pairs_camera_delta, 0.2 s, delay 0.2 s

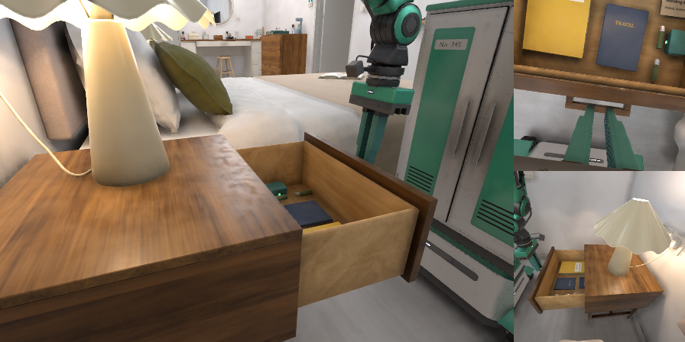R 242 -22 648, -7 92 38, -33 -38 86, 16. Camera 693, -1 -91 -41

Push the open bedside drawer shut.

position x=-38 y=+8 z=-12 rotation rx=-0.4 ry=-0.6 rz=+0.7
